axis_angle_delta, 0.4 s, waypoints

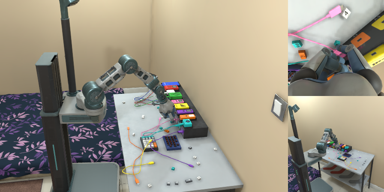R 629 10 39, 41 7 -91, 90 13 41, 0, tips 0 21 128, 14 0 161, 0 -19 95, -15 0 161. Base. Camera 322 -1707 1115, 6 89 -46, 100 -6 2

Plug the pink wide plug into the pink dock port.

position: 0.5 0.1 0.2; rotation: 0.04 0.81 -0.59 0.8; thumb: 0.0 0.6 -0.6; index: -1.7 0.0 -0.9; middle: 0.0 -0.5 0.3; ring: 1.8 0.0 -0.9
base: 0.0 0.0 0.0
